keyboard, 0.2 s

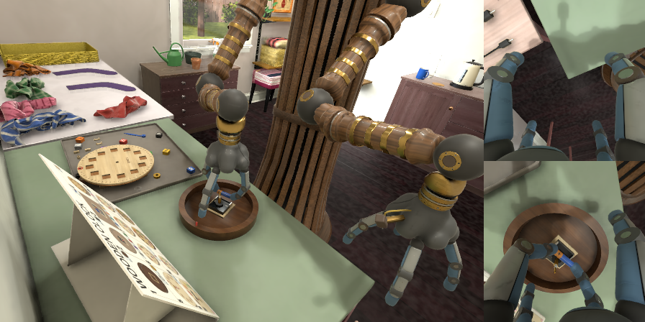R 3 541 657, 0 100 0, 87 0 -50, 42, tips 0 -31 178, 116 0 177, 1 31 178, -115 0 177. L 412 497 406, 0 100 0, -87 0 50, 195, tips 0 110 179, 110 0 179, 0 -110 179, -110 0 179. Base. Camera 603, 6 54 84, 99 -10 0

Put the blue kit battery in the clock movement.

R> f4 e1 x15
